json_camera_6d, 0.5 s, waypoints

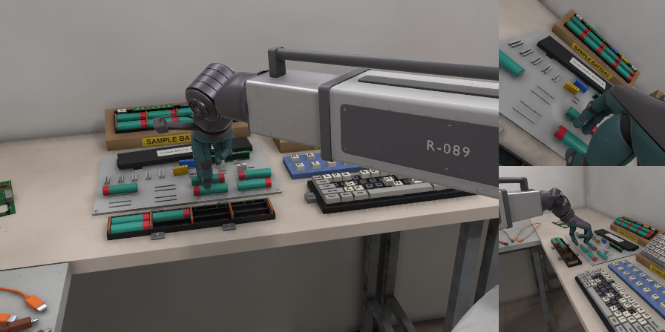R -81 20 1000, 3 90 44, -17 -43 89, 28, tips 15 26 122, 24 69 123, 6 69 122, -8 31 79, -18 32 70. Base. Camera 494, -4 -89 -44
{"arm": {"position": [-0.081, 0.020, 1.000], "rotation": [-0.985, 0.104, -0.139, -0.171, -0.429, 0.887], "gripper": 0.028, "thumb": [0.015, 0.026, 0.122], "index": [0.024, 0.069, 0.123], "middle": [0.006, 0.069, 0.122], "ring": [-0.008, 0.031, 0.079], "little": [-0.018, 0.032, 0.070]}, "base": [0.000, 0.000, 0.000]}

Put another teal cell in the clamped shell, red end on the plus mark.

{"arm": {"position": [-0.075, 0.017, 1.009], "rotation": [-0.984, 0.112, -0.136, -0.171, -0.433, 0.885], "gripper": 0.028, "thumb": [0.016, 0.026, 0.122], "index": [0.024, 0.069, 0.123], "middle": [0.006, 0.069, 0.122], "ring": [-0.008, 0.031, 0.078], "little": [-0.018, 0.033, 0.070]}, "base": [0.000, 0.000, 0.000]}
